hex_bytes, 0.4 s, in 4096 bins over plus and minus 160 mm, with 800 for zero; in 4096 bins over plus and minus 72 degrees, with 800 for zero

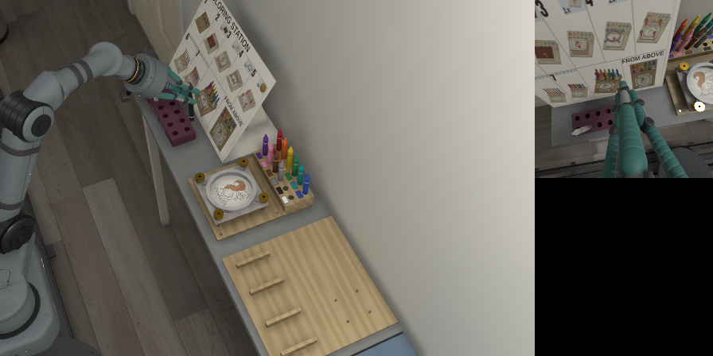R -154 1286 1210, 62 72 32, 72 -35 -60, 17. Base. Camera 2295, 3 81 59, 100 -4 0

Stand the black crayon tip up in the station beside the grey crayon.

727CB18877FA803811EA5800800800
